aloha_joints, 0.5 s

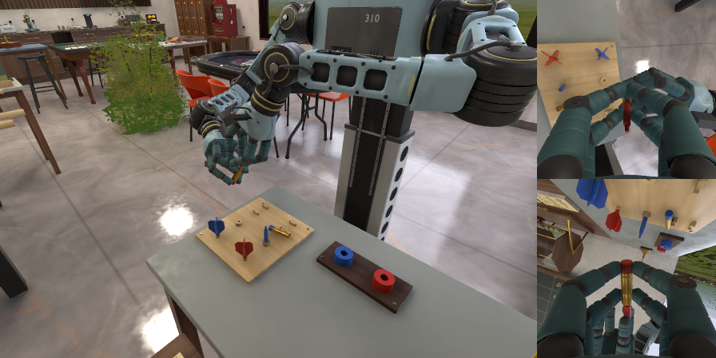R joints 16 38 -29 100 -82 51 7, 488 -61 146, 25 90 -37, -94 15 -29, 8, tips 19 -11 131, 19 12 130, -19 12 130, -19 -11 130. L joints 78 27 -83 99 77 -66 157, 495 -33 202, 19 -42 -89, -11 -91 40, 0, tips 19 6 130, 19 -6 130, -19 -10 131, -19 12 131. Torso joints 746. Base. Camera 828 403 487, -59 -61 -53, -71 70 -2
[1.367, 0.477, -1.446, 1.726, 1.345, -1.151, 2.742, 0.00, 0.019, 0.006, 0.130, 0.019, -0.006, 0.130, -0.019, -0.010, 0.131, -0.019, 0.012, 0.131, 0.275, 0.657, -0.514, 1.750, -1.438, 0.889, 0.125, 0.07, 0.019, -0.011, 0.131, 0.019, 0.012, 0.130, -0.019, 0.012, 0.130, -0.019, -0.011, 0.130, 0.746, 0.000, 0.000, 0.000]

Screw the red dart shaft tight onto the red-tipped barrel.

[1.427, 0.448, -1.507, 1.741, 1.364, -1.121, 1.826, 0.00, 0.019, 0.005, 0.129, 0.019, -0.003, 0.128, -0.019, -0.006, 0.129, -0.019, 0.006, 0.129, 0.274, 0.656, -0.514, 1.748, -1.436, 0.889, 0.123, 0.00, 0.019, 0.003, 0.125, 0.019, -0.012, 0.116, -0.019, -0.012, 0.117, -0.019, 0.011, 0.117, 0.747, 0.000, 0.000, 0.000]
